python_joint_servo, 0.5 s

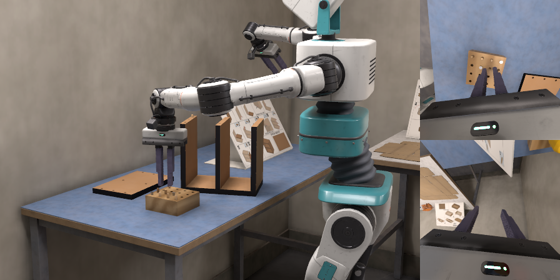R joints 115 59 -119 45 59 -103 98, 399 -760 327, -36 -61 -71, 86 -51 1, 66. L joints 80 46 -89 89 83 -83 -40, 507 258 85, 0 0 -100, 99 12 0, 18. Torso joints 376. Base. Camera -254 1935 605, 34 -92 -21, -94 -34 0
right.servo_j([2.007, 1.037, -2.072, 0.791, 1.033, -1.789, 1.705])
right.gripper.move(0.066)
left.servo_j([1.394, 0.799, -1.558, 1.552, 1.449, -1.454, -0.690])
left.gripper.move(0.018)
torso.move(0.376)
base.move(0.000, 0.000, 0.000)

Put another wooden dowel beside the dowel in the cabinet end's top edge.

right.servo_j([2.005, 1.039, -2.072, 0.795, 1.034, -1.788, 1.708])
left.servo_j([1.372, 0.787, -1.592, 1.534, 1.434, -1.404, -0.690])
left.gripper.move(0.000)
torso.move(0.378)
